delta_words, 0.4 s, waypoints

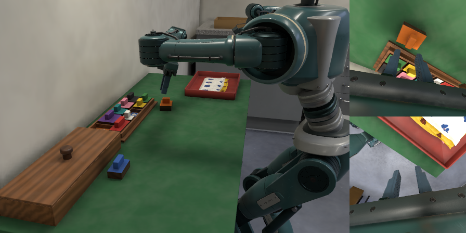R 338 350 1460, 0 100 0, -55 0 83, 31. L -43 410 1219, -24 97 -3, 14 0 -99, 32. Base. Camera 490, 0 40 92, 100 0 0

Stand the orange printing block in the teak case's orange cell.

R right 0 L right 11 down 14 near 2 cw 12 tipleft 1 B500500500
